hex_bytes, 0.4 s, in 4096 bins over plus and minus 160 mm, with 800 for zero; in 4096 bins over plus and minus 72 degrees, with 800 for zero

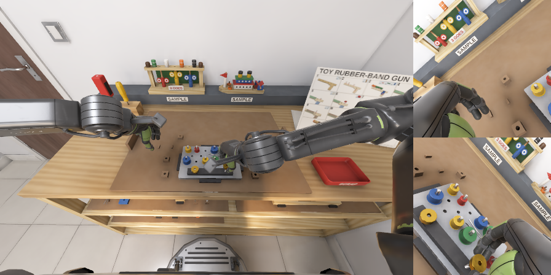R 73 414 266, 2 100 1, -27 0 96, 20, tips 16 29 124, 24 64 125, 6 64 125, -10 43 56, -22 42 51. L -187 361 326, 0 100 0, -2 0 -100, 34, tips 16 -22 124, 24 -71 125, 6 -71 125, -10 -40 66, -21 -39 59. Base. Head 0 46. Camera 492, 0 72 69, 100 0 0

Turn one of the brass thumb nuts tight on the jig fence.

8397FF8308008037D3F268008008008008008008008008008008008008008008007C77E88227FF7F5828A5C800800800800800800800800800800800800800800800800800800800800
